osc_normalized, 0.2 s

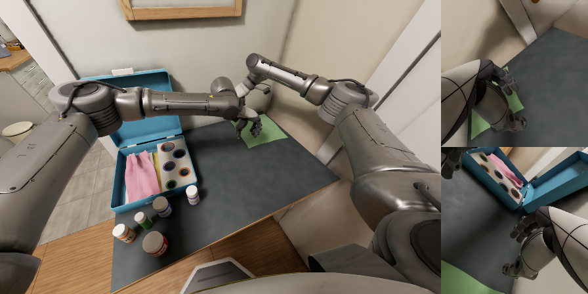R 752 -203 138, 18 3 -98, -13 99 1, 53, tips 13 17 134, 25 86 135, 6 85 135, -11 86 131. L 575 -222 136, 0 0 -100, -15 99 0, 53, tips 13 -16 134, 25 -86 135, 7 -86 135, -12 -86 131. Base. Head -12 46. Camera 130 -11 556, 68 -14 -72, -20 -98 0

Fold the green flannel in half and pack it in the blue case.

[0.015, -0.016, -0.015, 0.004, 0.004, 0.000, -0.02, 0.000, 0.000, 0.000, 0.000, 0.000, 0.000, 0.000, 0.000, 0.000, 0.000, 0.000, 0.000, 0.016, -0.016, -0.013, 0.004, 0.004, 0.000, -0.03, 0.000, 0.000, 0.000, 0.000, 0.000, 0.000, 0.000, 0.000, 0.000, 0.000, 0.000, 0.000, 0.154, -0.182, 0.049, 0.000, 0.000]
